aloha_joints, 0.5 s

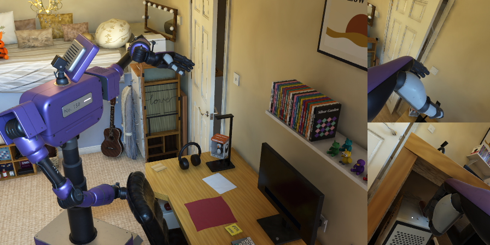R joints 27 -5 -107 62 -63 -57 121, 452 328 534, 48 43 -77, 68 37 63, 0, tips 37 77 140, 31 82 217, 11 76 130, -17 70 116, -39 68 104. L joints -2 110 40 144 62 -109 165, 580 601 1484, 88 10 -47, 10 -99 -3, 152, tips 27 8 218, 37 -169 219, 7 -172 219, -22 -172 213, -49 -173 184. Torso joints 521. Camera 1604 -1520 2245, -40 80 -44, 90 44 0
[-0.027, 1.922, 0.701, 2.506, 1.078, -1.906, 2.884, 0.90, 0.027, 0.008, 0.218, 0.037, -0.169, 0.219, 0.007, -0.172, 0.219, -0.022, -0.172, 0.213, -0.049, -0.173, 0.184, 0.465, -0.092, -1.869, 1.088, -1.108, -0.991, 2.106, 0.00, 0.037, 0.077, 0.140, 0.031, 0.082, 0.217, 0.011, 0.076, 0.130, -0.017, 0.070, 0.116, -0.039, 0.068, 0.104, 0.521]

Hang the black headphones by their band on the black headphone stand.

[0.002, 1.733, 0.627, 2.420, 1.033, -1.740, 2.405, 0.64, 0.027, -0.017, 0.218, 0.037, -0.146, 0.219, 0.007, -0.148, 0.219, -0.022, -0.149, 0.213, -0.048, -0.153, 0.191, 0.435, 0.064, -1.899, 1.372, -1.106, -1.097, 1.982, 0.00, 0.037, 0.077, 0.140, 0.030, 0.084, 0.218, 0.011, 0.076, 0.130, -0.017, 0.070, 0.116, -0.039, 0.068, 0.104, 0.521]
